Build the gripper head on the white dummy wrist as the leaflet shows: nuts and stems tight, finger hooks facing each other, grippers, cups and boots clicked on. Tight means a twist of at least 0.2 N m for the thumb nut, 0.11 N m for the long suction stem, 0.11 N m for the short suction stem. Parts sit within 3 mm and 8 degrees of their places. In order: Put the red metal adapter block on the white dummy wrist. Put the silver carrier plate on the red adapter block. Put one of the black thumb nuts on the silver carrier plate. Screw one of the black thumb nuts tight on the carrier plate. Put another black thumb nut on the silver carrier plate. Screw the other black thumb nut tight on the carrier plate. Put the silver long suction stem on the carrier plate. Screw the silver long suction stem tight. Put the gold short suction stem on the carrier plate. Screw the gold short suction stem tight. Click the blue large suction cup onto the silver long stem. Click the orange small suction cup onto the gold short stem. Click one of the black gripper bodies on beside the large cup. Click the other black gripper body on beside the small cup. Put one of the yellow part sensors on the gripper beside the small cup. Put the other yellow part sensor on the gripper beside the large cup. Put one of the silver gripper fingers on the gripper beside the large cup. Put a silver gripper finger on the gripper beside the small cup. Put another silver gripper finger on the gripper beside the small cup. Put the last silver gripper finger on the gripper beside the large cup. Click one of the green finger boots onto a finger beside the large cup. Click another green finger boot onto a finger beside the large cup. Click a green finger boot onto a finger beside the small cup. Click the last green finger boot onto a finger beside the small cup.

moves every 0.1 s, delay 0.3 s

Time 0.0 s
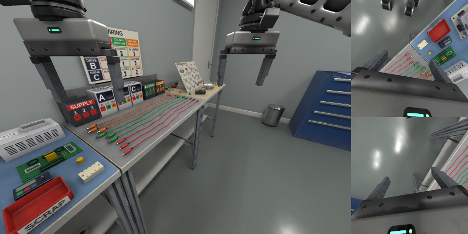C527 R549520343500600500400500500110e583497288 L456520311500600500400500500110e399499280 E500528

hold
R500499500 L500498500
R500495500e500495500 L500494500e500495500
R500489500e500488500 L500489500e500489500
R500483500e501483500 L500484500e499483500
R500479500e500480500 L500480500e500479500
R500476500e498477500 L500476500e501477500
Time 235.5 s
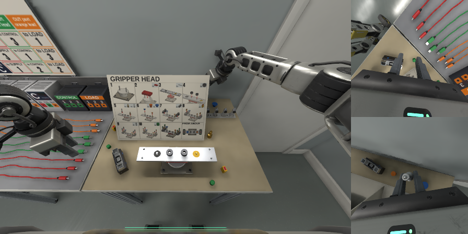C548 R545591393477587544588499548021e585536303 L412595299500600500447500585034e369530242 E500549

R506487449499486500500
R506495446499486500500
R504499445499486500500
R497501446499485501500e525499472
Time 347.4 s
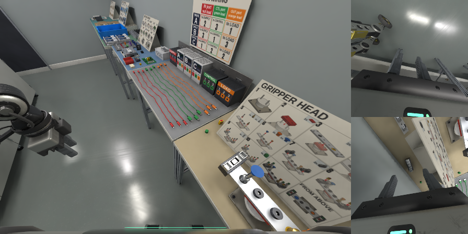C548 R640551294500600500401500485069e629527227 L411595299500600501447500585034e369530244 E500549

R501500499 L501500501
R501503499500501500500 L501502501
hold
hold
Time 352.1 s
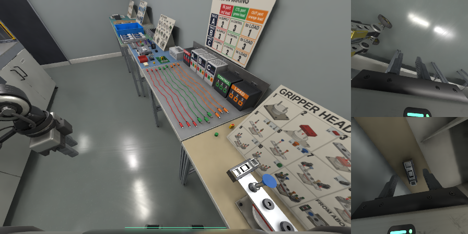C548 R651603291500600496401500489069e628517232 L412595299500600500447500585034e369530242 E500549

R497501506500499500500e499494509
R496501505500498500500e499495508
R496502505e499496507
R496502504500499500500e499497507
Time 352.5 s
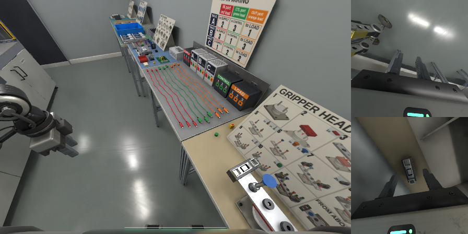C548 R649603293501600496401500487069e627514235 L412595299500600500447500585034e369530242 E500549

R497501503500499500500e500498506
R498501503e499497504
R499501502
hold
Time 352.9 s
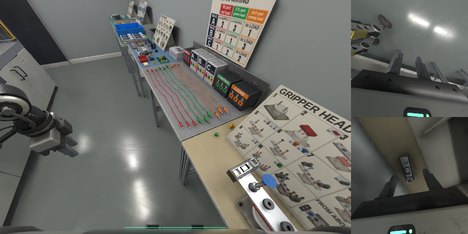C548 R648604295501600496401500485069e627512238 L412595299500600500447500585034e369530242 E500549

hold
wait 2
R499499500
R499496500
R500496500
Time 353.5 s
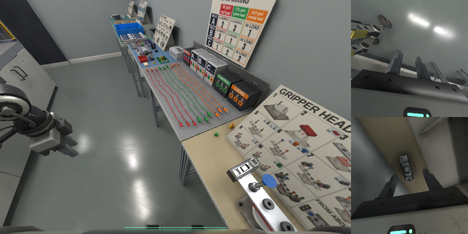C548 R647604295501600496401500484069e627512240 L412595299500600500447500585034e369530242 E500549

hold
hold
hold
R500499499
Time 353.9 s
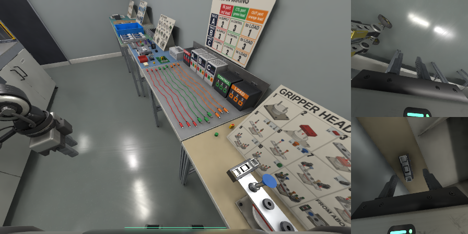C548 R647603295501600496401500485069e626511239 L412595299500600500447500585034e369530242 E500549

R500499498500500501500e498493504
R500500497e496487509
R501500497500500501500e493482514
Re492482518
R500500501e490482520
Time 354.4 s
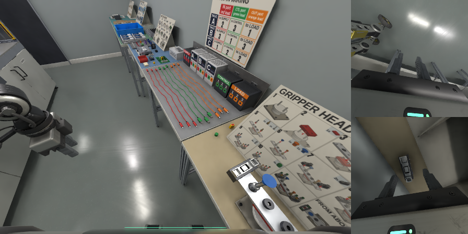C548 R647603295500600496401500485069e626509240 L412595299500600500447500585034e369530242 E500549

R499501503500500499500e490485521
R499502504e492490518
Re495495511
hold
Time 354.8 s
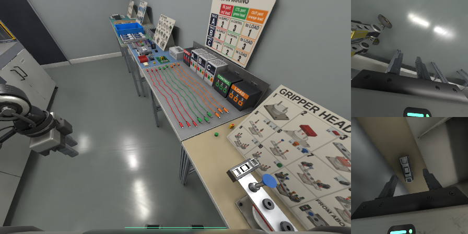C548 R647603294500600496401499484069e623502247 L412595299500600500447500585034e369530242 E500549

R501500500
hold
hold
R500511501
R499525503500500499500
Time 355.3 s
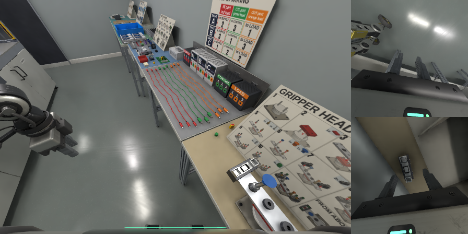C548 R647604295500600496401500484069e620499253 L412595299500600500447500585034e369530242 E500549

R500534503
R500535502
R500531500
R500524500
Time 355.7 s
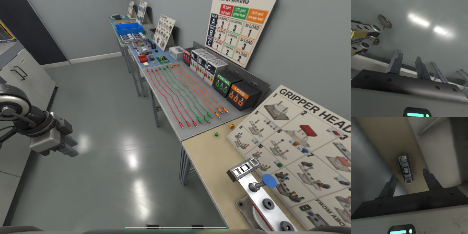C548 R647609296501600496401500484069e621503254 L412595299500600500447500585034e369530242 E500549

R500512500
R500504500
hold
R500500500500500500460
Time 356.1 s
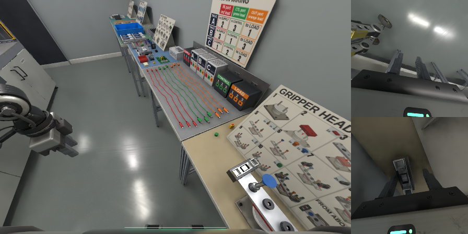C548 R647622296501600495401500484069e623513258 L412595299500600500447500585034e369530242 E500549

R500499500500500500460
R500499500500500500460
R499500500500500500461
hold
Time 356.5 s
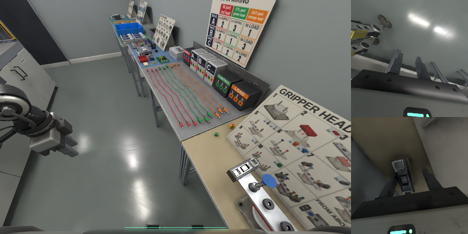C548 R647623296501600496401501484055e623513258 L412595299500600500447500585034e369530242 E500549

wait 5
R500502501
hold
R500503501
hold
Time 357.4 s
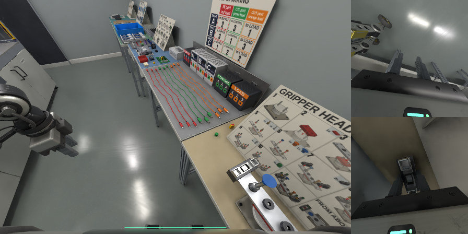C548 R647623296501600496401501484036e623513258 L412595299500600500447500585034e369530242 E500549

hold
R500493500
R500484500
R500477500
R500475498
R501476499
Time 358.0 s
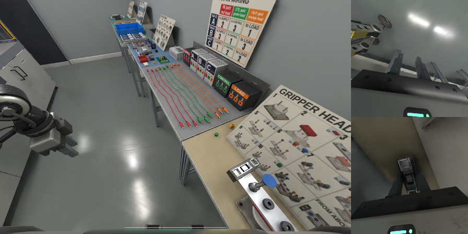C548 R647622296501600496401500484036e623512258 L412595299500600500447500585034e369530242 E500549

R500477499
R500477499
R500477498500499500500
R501480498500494500500
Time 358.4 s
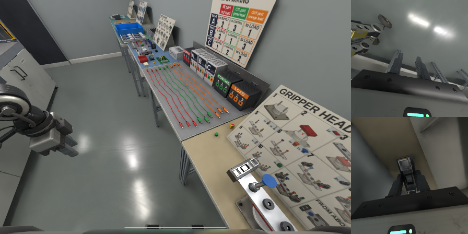C548 R647612296501600496401501484036e622505255 L412595299500600500447500585034e369530242 E500549

R502482498499490500500
R503479497500487500500
R503474498501486501500
R502470499502488501500
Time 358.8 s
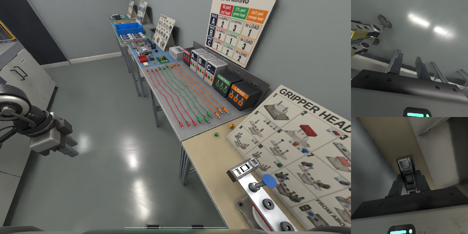C548 R647603295501600496402501481036e620499252 L412595299500600500447500585034e369530242 E500549

R502469500502492501500
R501467500502496501500
R500463501503500501500
R497457502502504501500
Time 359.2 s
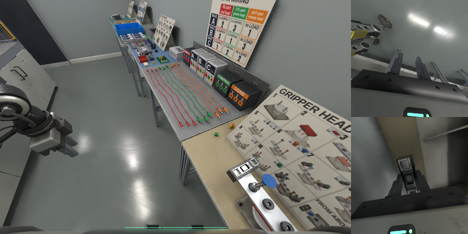C548 R648593295501600498407500462036e619493247 L412595299500600500447500585034e369530242 E500549

R494451502501508501500
R491448500500512500500e482476489
R487450498499514500500e483479486
R484457496499513500500e488486483
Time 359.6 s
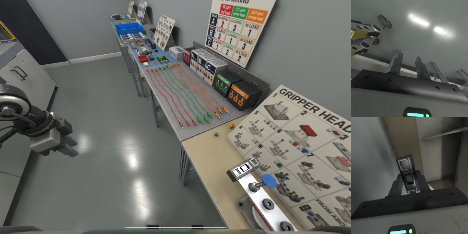C548 R648577295500600501408500462036e615486241 L412595299500600500447500585034e369530242 E500549

R485466495499511500500e493493482
R491481496499506500500e497497488
R497493499500502500500
hold
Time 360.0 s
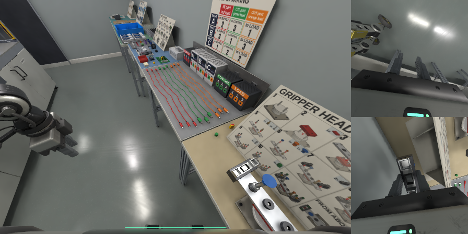C548 R643556294500600501402500480036e608477235 L412595299500600500447500585034e369530242 E500549

hold
hold
Re509510493
Re518520487
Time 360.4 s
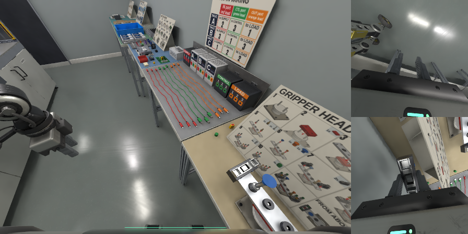C548 R641551293500600500401500485036e607476232 L412595299500600500447500585034e369530242 E500549

Re520525486
Re520527488
Re519529490
Re518531492
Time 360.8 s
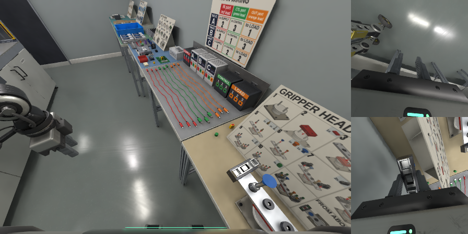C548 R641551293500600500401500485036e611481229 L412595299500600500447500585034e369530242 E500549

Re516531494
Re515532497
Re513532499
Re512531501
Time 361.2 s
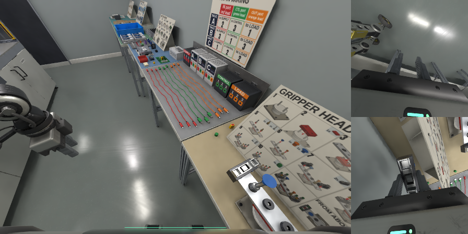C548 R641551293500600500401500485036e619493224 L412595299500600500447500585034e369530242 E500549

Re510530503
Re508527505
R500500500e506524506
Re505522506
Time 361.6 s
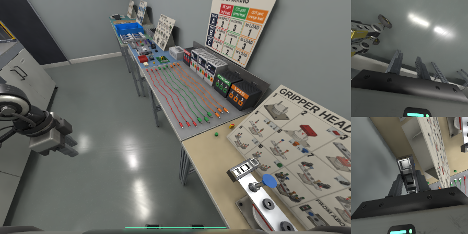C548 R641551293500600500401500485036e624507224 L412595299500600500447500585034e369530242 E500549

Re504519506
Re503515505
Re502512505
Re502512504
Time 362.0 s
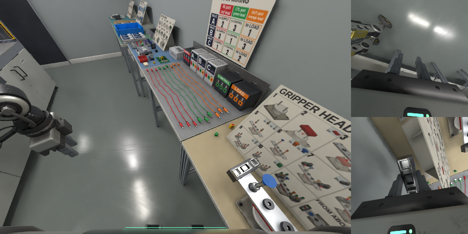C548 R641551293500600500401500485036e627518226 L412595299500600500447500585034e369530242 E500549

hold
hold
hold
R487498512500492500500
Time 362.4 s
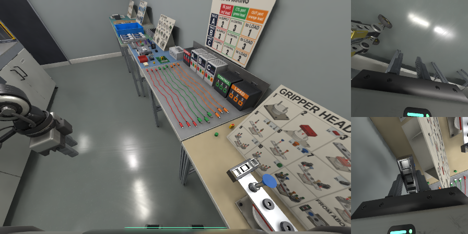C548 R641551293500600500401500485036e628524228 L412595299500600500447500585034e369530242 E500549

R475498523500485500500
R474499524499483500500
R480499520500485500500
R482500517500486500500
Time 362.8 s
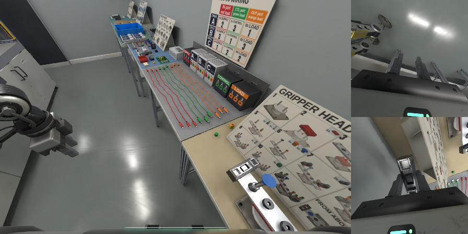C548 R637551297500600500403500477036e628525230 L412595299500600500447500585034e369530242 E500549

R482499517500486500500
R477499522500481500500e498499521
R471499527500474500500
R465498531500468500500
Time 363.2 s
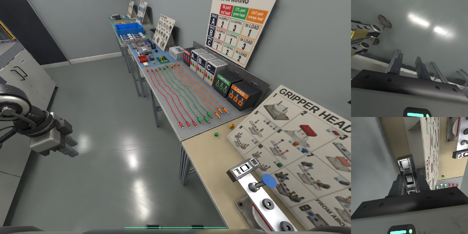C548 R628551305500600499410500456036e628527240 L412595299500600500447500585034e369530242 E500549

R465498528500468499500
R465499519500470499500
R463499510500470500500
R462499501500470500500
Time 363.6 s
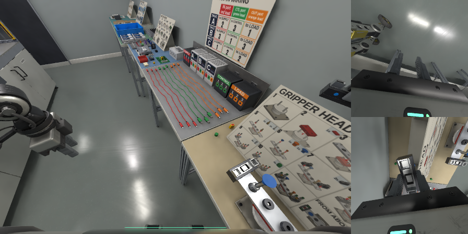C548 R616551317501600499434500425036e627526251 L412595299500600500447500585034e369530242 E500549

R463499494500470500500
R465499488500470500500
R467499484500470500500
R468499480500470500500
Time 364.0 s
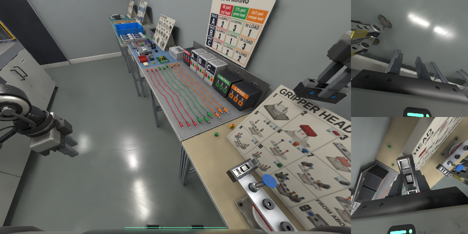C548 R600551320502600500474501403036e625526260 L412595299500600500447500585034e369530242 E500549

R469499478500470500500
R470500478500470500500
R470500478500470500500e499497503
R467502480500470500500e497496507
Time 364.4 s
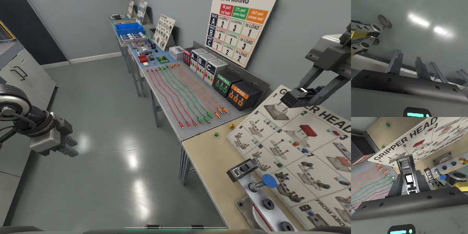C548 R585551313503600501520501402036e624527261 L412595299500600500447500585034e369530242 E500549

R465504483500470500500
R463507486500469499500
R461509489500470500500e488498524
R459512492500470500500e485496527
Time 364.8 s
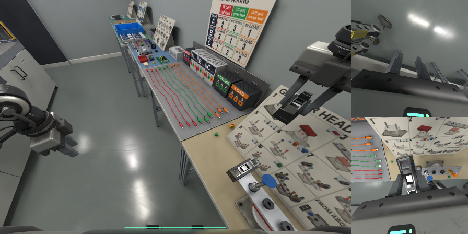C548 R571552304502600503561501421036e624526262 L412595299500600500447500585034e369530242 E500549

R456514495500470500500e481493531
R455516498501471500500e476496534
R454518500501472501500e472502536
R460516501500477501500
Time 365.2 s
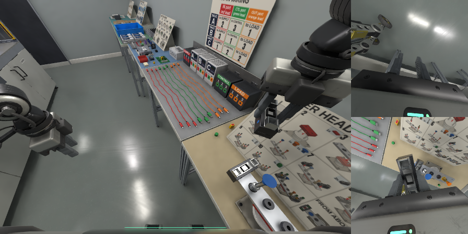C548 R554557300502600504590500457036e619525272 L412595299500600500447500585034e369530242 E500549

R469512501500484500500
R482507501501492500500
hold
R500500500500500501500
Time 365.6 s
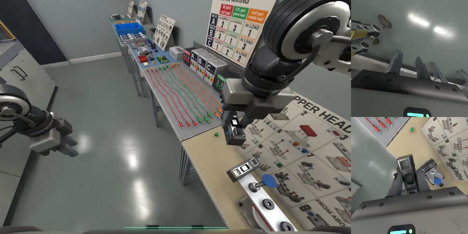C548 R536564300500600504600500494036e607525287 L412595299500600500447500585034e369530242 E500549

hold
hold
B500500497
B500500490
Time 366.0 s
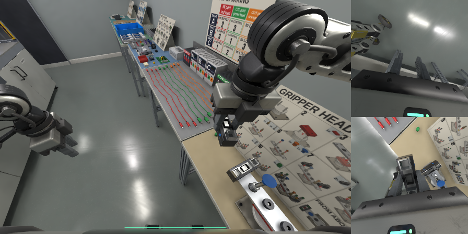C548 R533566300499600505600501498036e603526291 L412595299500600500447500585034e369530242 E500549

B500500481
B500500473
R500496500 L501497500 B500500465
B500500457
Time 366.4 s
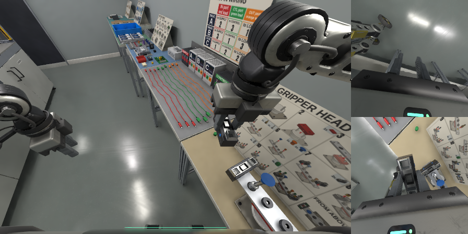C548 R533566300499600505600501498036e603526292 L412595299500600500447500585034e369530241 E500549

L500499501 B500500449
R501500500 B500500442
B500500436
L501500500 B500500431
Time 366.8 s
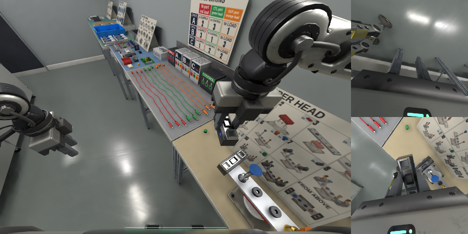C548 R533565300499600505600501498036e602526293 L412594299500600500447500585034e368530239 E500549

B500500427
B500500423
B500500421
B500500419
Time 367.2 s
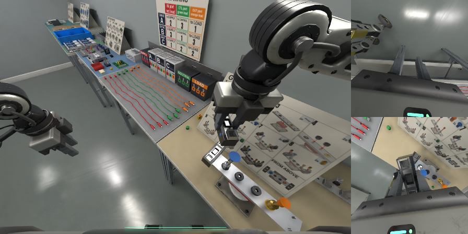C548 R533565300499600505600501498036e602526294 L412595300500600500447500585034e368530239 E500549

B500500418
B500500418
B500500420
B500500422
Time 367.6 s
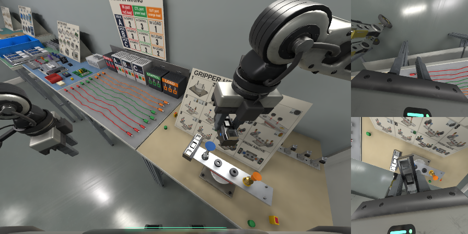C548 R533565300499600505600501498036e602526294 L412595300500600500447500585034e368530238 E500549

B500500425
B500500429
B500500433
B500500439
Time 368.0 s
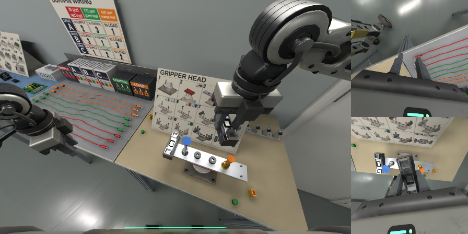C548 R533565300499600505600501498036e602526294 L412595300500600500447500585034e368530239 E500549

B500500446
B500500453
L499500499 B500500460
B500500469
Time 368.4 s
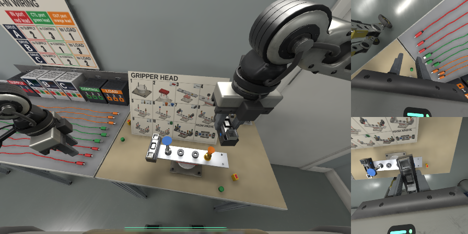C548 R533565300499600505600501498036e602526293 L412595300500600500447500585034e368530240 E500549

B500500477
R499499500 B500500486
R499501500 L499503499 B500500494
hold
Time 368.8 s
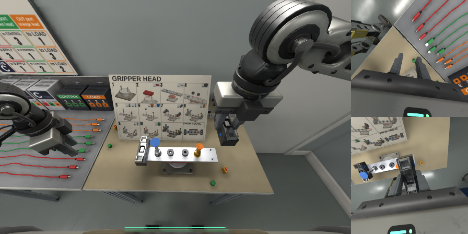C548 R533565300499600505600501498036e603526292 L412594299500600500447500584034e369530241 E500549

hold
hold
hold
R499511500
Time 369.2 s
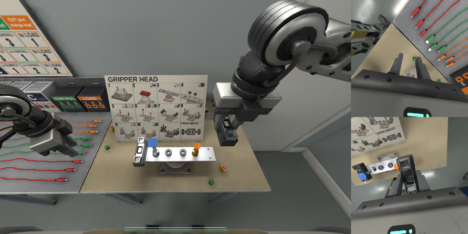C548 R533566300499600505600501498036e604526291 L412595299500600500447500585034e369530242 E500549

R499527500
R499540500
R499545500500499500500
R498545500
R498542501500499500500
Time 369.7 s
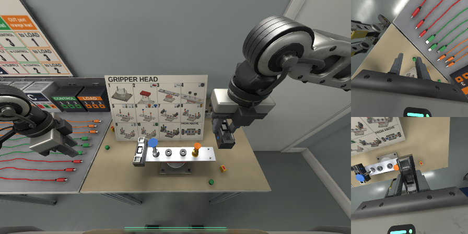C548 R533572300500600505600501498036e604529291 L412595299500600500447500585034e369530242 E500549

R499533500
R499523500
R500511500
R500503500
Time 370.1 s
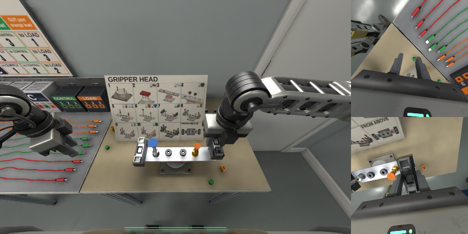C548 R532591301500600505600500499036e604540290 L412595299500600500447500585034e369530242 E500549

R500499500
hold
hold
hold
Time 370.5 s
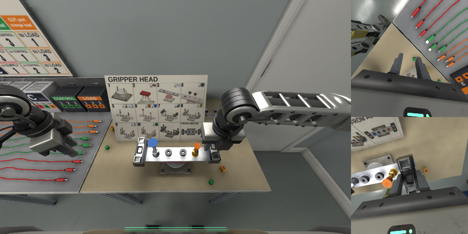C548 R532598301500600505600500500036e604543289 L412595299500600500447500585034e369530242 E500549

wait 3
R500504500
R500510501
R500510501
R500507500
R500505499
R500504500
